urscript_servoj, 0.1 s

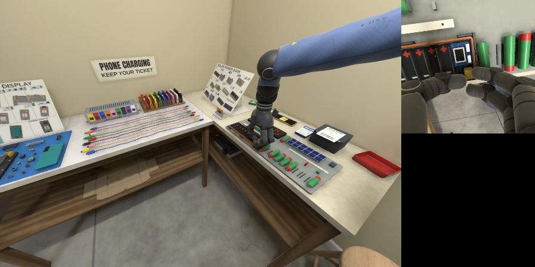R joints 124 17 -120 106 -69 28 -46, 710 -30 38, -4 -8 -100, -76 -65 8, 3, tips 0 -14 159, 15 15 162, -15 8 158. Torso joints 444. Camera 136 30 474, 74 31 -60, 38 -92 0
servoj([2.1695, 0.2968, -2.0877, 1.8472, -1.2001, 0.4893, -0.8111])
rq_move(251)
set_thumb([0.000, -0.014, 0.159])
set_index([0.015, 0.015, 0.162])
set_middle([-0.015, 0.008, 0.158])
set_torso([0.444])

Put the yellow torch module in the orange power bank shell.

servoj([2.1633, 0.2880, -2.0928, 1.8407, -1.2046, 0.4900, -0.8138])
rq_move(255)
set_thumb([0.000, -0.010, 0.157])
set_index([0.015, 0.007, 0.158])
set_middle([-0.015, 0.007, 0.158])
